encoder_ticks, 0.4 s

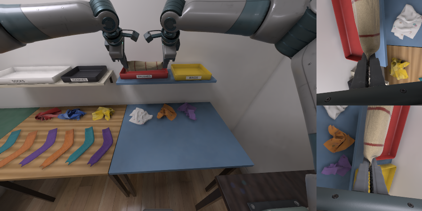R joints 120 20 -98 92 83 -78 -21, 732 -37 468, 61 4 -79, 79 7 61, 4. L joints 120 34 -98 98 81 -81 -21, 731 178 467, 61 4 -79, -79 -6 -61, 4. Torso joints 708. Base. Head 0 39. Camera 142 1 664, 77 0 -63, 0 -100 0
3417,2275,933,3096,2992,1164,1808,4,3416,2434,935,3165,2970,1122,1810,4,708,0,0,2048,2047,2493

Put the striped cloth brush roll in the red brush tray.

3387,2230,937,2986,2977,1190,1743,7,3391,2421,935,3073,2957,1146,1742,6,708,0,0,2048,2046,2493
